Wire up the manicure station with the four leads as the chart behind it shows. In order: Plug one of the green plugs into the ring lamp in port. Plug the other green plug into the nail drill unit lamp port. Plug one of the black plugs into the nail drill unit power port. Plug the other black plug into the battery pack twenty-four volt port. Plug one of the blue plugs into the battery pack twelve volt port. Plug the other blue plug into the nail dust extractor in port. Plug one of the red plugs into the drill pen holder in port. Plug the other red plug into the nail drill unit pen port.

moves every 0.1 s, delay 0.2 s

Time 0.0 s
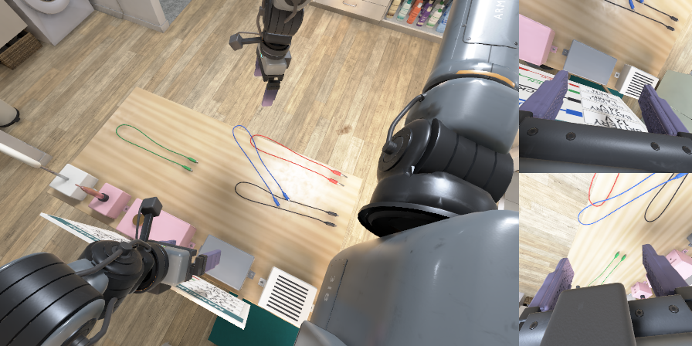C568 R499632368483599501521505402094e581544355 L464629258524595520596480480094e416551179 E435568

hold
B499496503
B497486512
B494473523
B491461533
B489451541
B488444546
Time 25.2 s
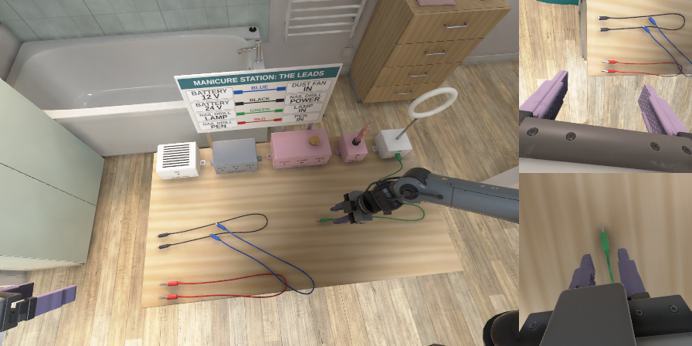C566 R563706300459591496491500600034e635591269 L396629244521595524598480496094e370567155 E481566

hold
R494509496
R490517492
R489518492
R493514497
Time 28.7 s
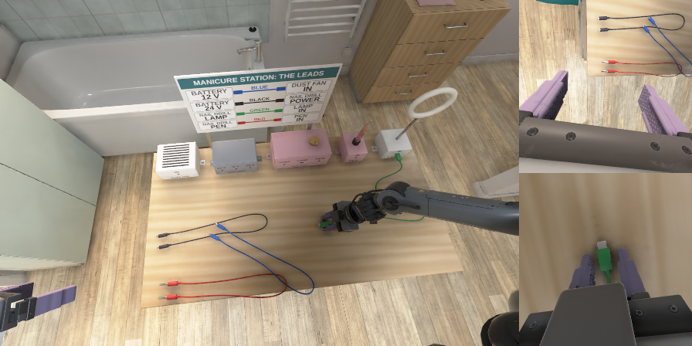C566 R557718296459591497492500600034e630601269 L396629244521595524598480496094e370567155 E481566

hold
hold
hold
R499502499
hold
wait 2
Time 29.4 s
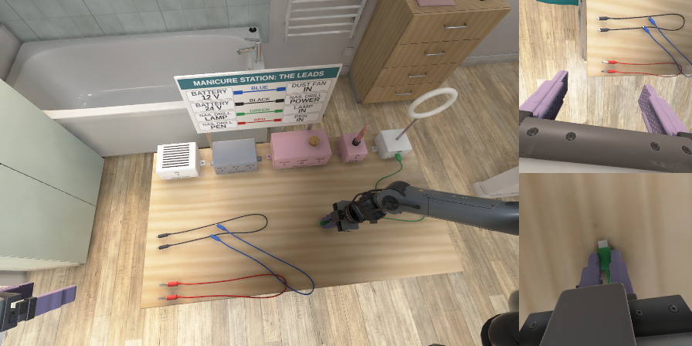C566 R558718297459591497492500600016e630601270 L396629244521595524598480496094e370567155 E481566

hold
R498487500
R497472503500501500500
R496465512500505500500
R493469516500511500500
R490480520500518500500
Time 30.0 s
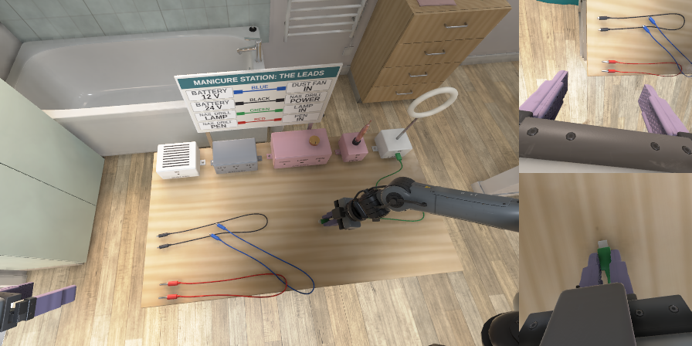C566 R556707300459591499498500600016e633596269 L396629244521595524598480496094e370567155 E481566

R489490524500524500500
R488497525500527501500
R489501524500527500500e493508505
R490502525500527500500
R490502526500528500500
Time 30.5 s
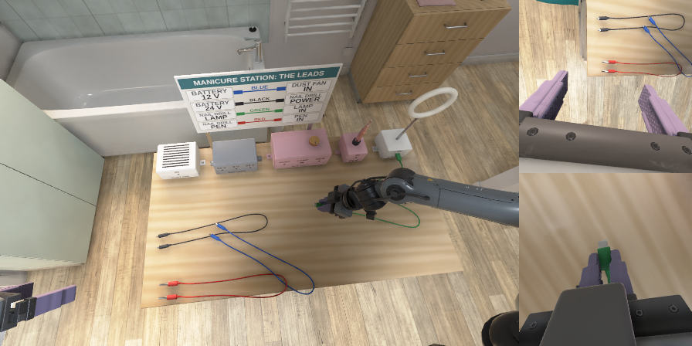C566 R551703311462591516539500592016e631596270 L396629244521595524598480496094e370567155 E481566

R492503524500528500500
R491502524501527500500
R491502524501527500500
R491502524500527499500
R492502523500527499500
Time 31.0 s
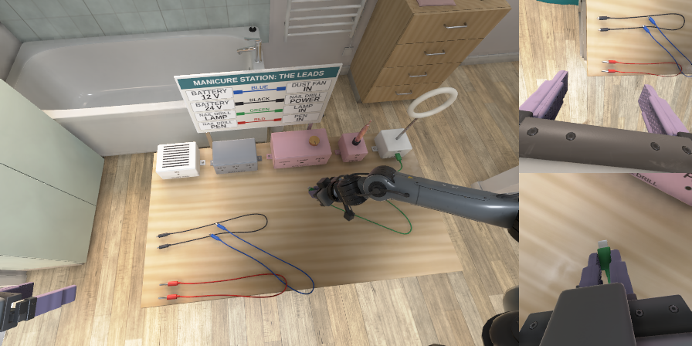C566 R546705325475591533580500560016e625605273 L396629244520595524598480496094e370567155 E481566

R492502524500527500500
R492505524500526500500e474518510
R492507524500522500500
R494509523500514500500
R497510521
